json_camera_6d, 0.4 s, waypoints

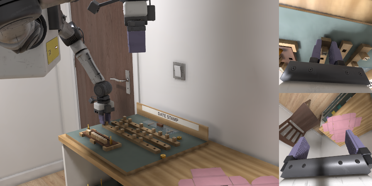R -8 -119 874, 4 96 26, -5 -26 96, 94. L -182 146 1865, 3 97 26, 80 -18 57, 23. Base. Camera 1513, -4 -96 -26
{"right": {"position": [-0.008, -0.119, 0.874], "rotation": [-0.998, 0.050, -0.040, -0.052, -0.258, 0.965], "gripper": 0.094}, "left": {"position": [-0.182, 0.146, 1.865], "rotation": [-0.595, -0.191, 0.781, 0.803, -0.178, 0.568], "gripper": 0.023}, "base": [0.000, 0.000, 0.000]}

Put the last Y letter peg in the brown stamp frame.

{"right": {"position": [-0.008, -0.119, 0.874], "rotation": [-0.998, 0.050, -0.039, -0.051, -0.258, 0.965], "gripper": 0.094}, "left": {"position": [-0.182, 0.143, 1.864], "rotation": [-0.595, -0.192, 0.780, 0.803, -0.178, 0.569], "gripper": 0.000}, "base": [0.000, 0.000, 0.000]}
